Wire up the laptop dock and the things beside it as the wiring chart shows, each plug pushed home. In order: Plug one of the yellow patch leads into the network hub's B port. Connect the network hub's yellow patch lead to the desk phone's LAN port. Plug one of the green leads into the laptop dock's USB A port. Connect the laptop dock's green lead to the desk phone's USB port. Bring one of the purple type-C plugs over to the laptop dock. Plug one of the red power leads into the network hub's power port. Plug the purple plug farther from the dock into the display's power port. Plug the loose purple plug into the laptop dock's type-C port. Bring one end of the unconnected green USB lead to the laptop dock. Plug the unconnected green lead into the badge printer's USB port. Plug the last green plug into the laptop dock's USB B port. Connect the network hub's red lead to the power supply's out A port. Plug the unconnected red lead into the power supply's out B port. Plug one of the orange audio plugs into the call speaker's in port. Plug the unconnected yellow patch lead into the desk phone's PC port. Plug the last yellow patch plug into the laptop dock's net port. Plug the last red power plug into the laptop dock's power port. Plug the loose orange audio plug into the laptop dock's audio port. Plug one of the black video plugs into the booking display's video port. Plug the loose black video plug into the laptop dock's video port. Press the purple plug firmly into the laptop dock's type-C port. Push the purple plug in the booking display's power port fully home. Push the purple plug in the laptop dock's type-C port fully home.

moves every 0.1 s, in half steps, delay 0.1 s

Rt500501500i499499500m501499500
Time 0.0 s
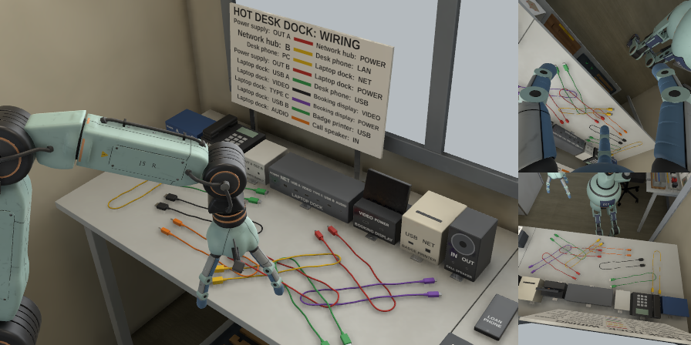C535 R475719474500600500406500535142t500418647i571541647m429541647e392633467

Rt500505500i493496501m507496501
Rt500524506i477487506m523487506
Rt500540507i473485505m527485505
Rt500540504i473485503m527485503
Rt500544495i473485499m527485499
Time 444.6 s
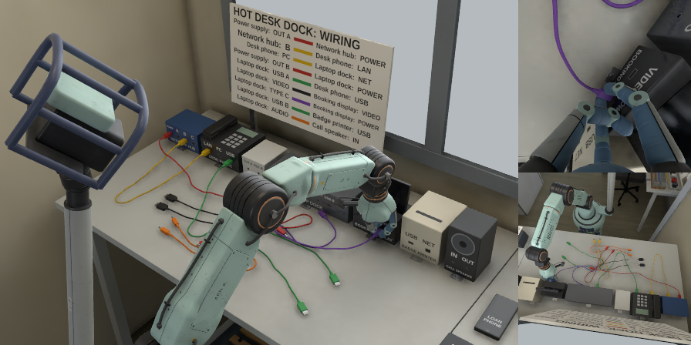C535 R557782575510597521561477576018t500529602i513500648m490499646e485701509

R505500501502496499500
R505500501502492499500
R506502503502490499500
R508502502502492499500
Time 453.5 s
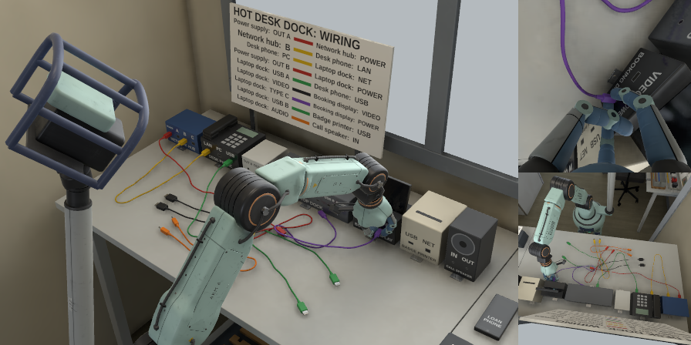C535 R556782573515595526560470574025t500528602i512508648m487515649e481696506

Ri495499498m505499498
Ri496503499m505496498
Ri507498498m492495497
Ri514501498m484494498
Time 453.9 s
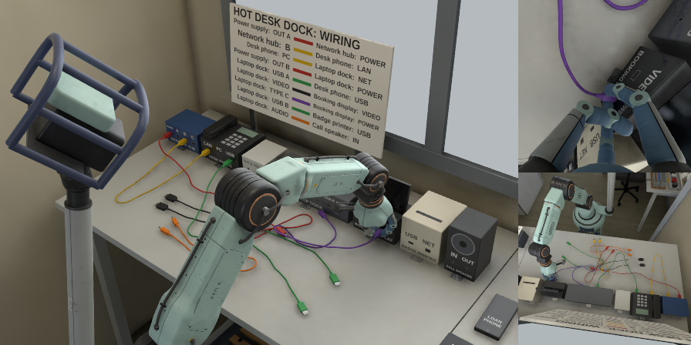C535 R556782573515595526560470574023t500528602i512501647m487513649e481697506

Ri514501498m482494497
Ri506505501m497500499
Ri497506502m507502500
Ri493507502m510503500
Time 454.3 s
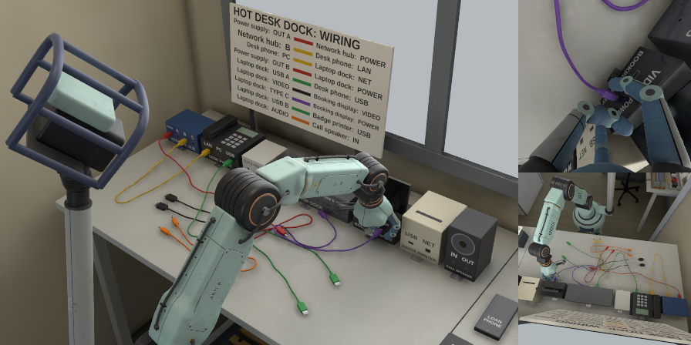C535 R556782573515595526560470574037t500529602i525503645m475507646e481697506

Ri494505501
Ri496503500
Rm502500500
hold
hold
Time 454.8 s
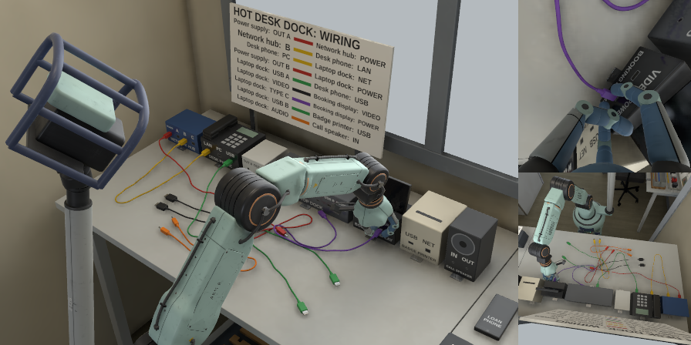C535 R556782573515595526560470574029t500529602i517509647m483509646e481697506

R492502493497502499500
R483504487495506499500
R481502488495506499500
R485502490495506499500
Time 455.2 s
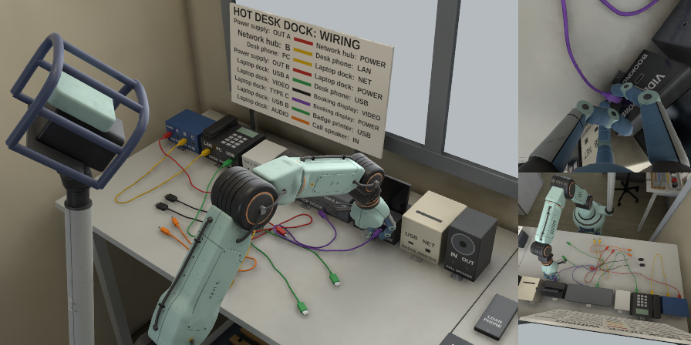C535 R554782571516596524562471573028t500528602i517509647m484509646e480695506

R493502495496504498500
hold
R500500500
hold
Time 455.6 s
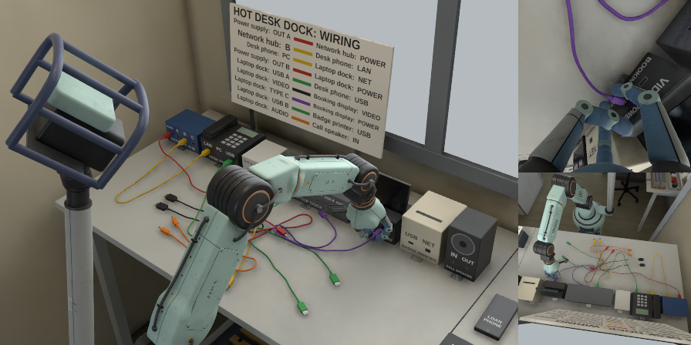C535 R553783571518596521563472573029t500529602i517509647m484509646e478694505

Ri491495500m508496500
Ri490495500
hold
Rm503498500
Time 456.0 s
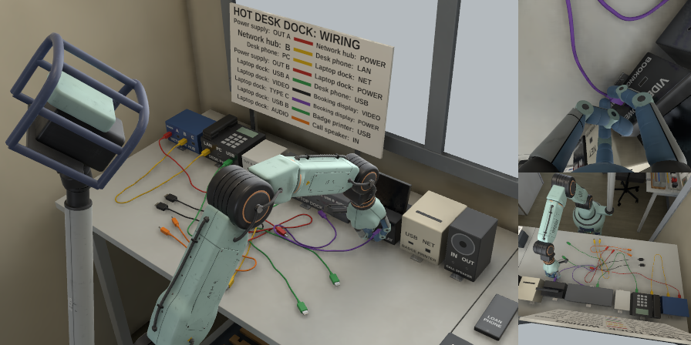C535 R553782571518596521563472573019t500528602i510506647m490506647e478694505

hold
hold
hold
hold
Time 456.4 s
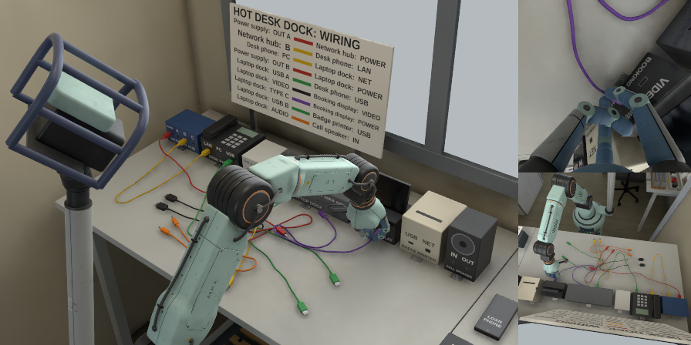C535 R553783571518596521563472573015t500528602i508505647m491505647e478694505

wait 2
R501500502
R505500504
R506500506
R506500506
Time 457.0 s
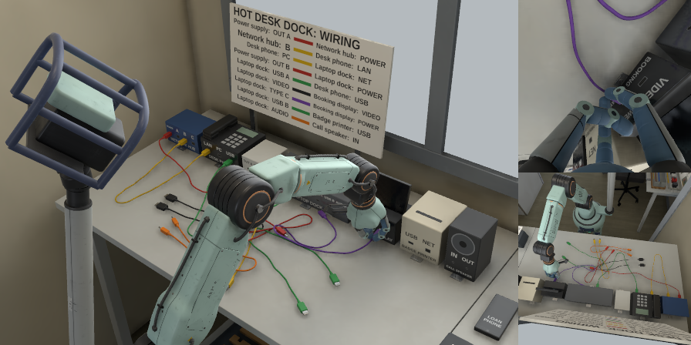C535 R553783571518596521563472573015t500529602i507504647m491505647e478694506

R506498506i498501500
R507496505i497503500m501503500
R508496507i496507500m501504500
R509498508i495511500
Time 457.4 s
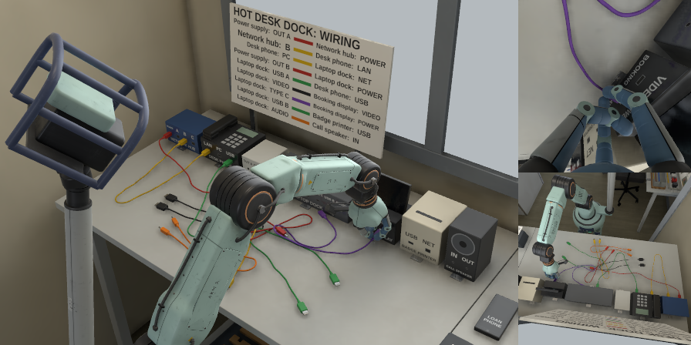C535 R554782572518596521563472573015t500528602i508500646m491504647e479695506

R511498510i494517501m502503500
R512498512i495520501m503502499
R513498511
R513498511i497510501m501499500
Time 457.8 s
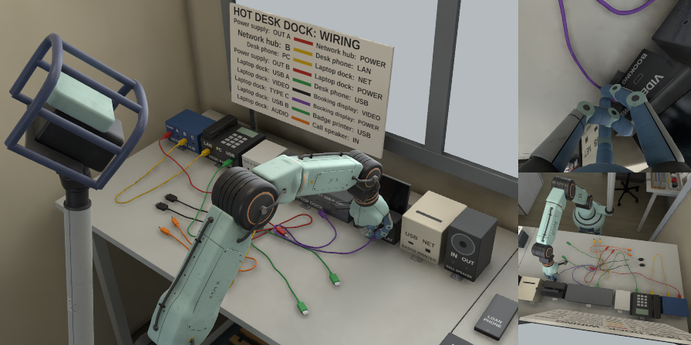C535 R555782573517596521563473573017t500529602i509497646m491506647e480697507

R513498511i494517502m502499500
Ri495520502
Ri497522504m502501501
Ri499523505m502503501
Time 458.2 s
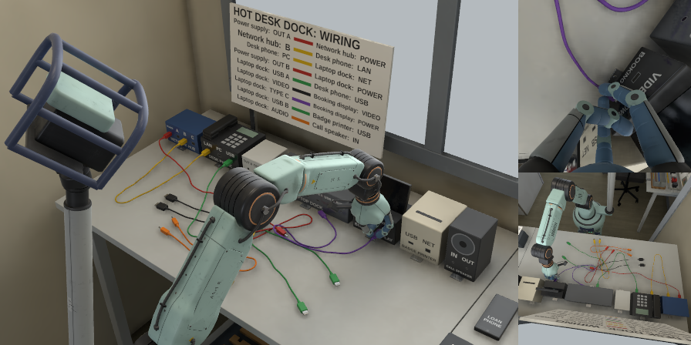C535 R555782573517596521563473573017t500528602i510493645m491503646e481697508

Ri500524505m502505501
hold
R503500501i492502497m499500499
R492502491i490490493m498498498
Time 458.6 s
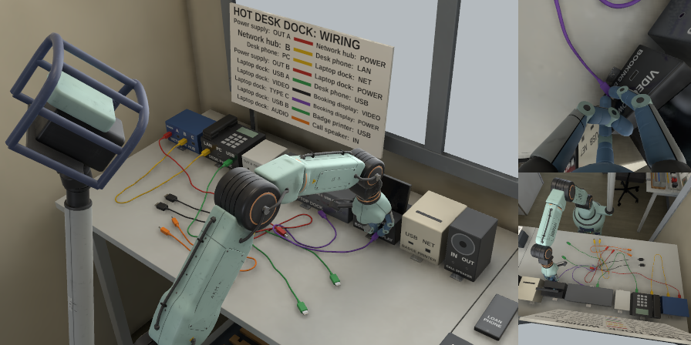C535 R556782574518596521563472573020t500528602i511511650m493506648e481698508

R486504485m497497497
R486500485m500499497
R490500487i493495495m505502497
R495500491i494496496m511504498
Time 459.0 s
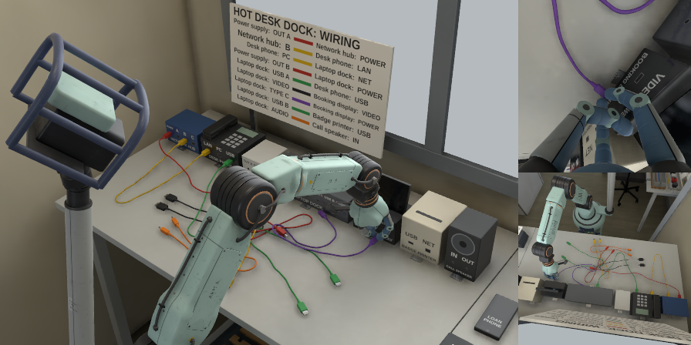C535 R554782572518596521563472573017t500529602i507504646m486503646e479695506

hold
hold
Rm500498501
hold
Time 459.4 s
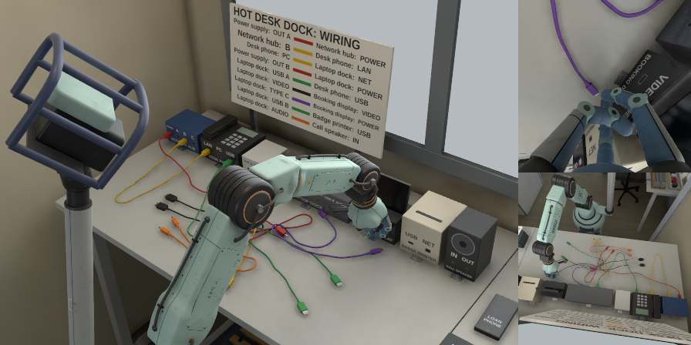C535 R553782571518596521563472573012t500528602i504500643m493508645e478694505

Ri512509504m491502501
Ri514510504
hold
hold
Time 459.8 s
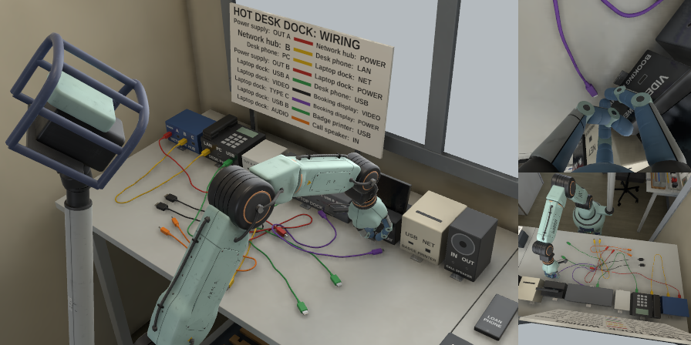C535 R553782571518596521563472573022t500529602i511506646m487508647e478694505

hold
hold
hold
hold
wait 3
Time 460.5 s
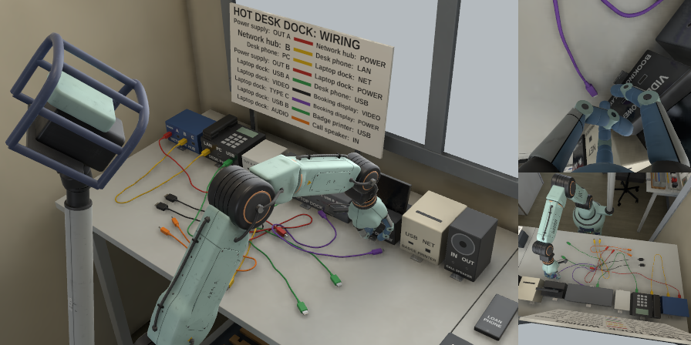C535 R553782571518596521563472573028t500529602i516510647m484510647e478694505

hold
R497490490498504501500
R494482482496512505500
R495482484489536513500
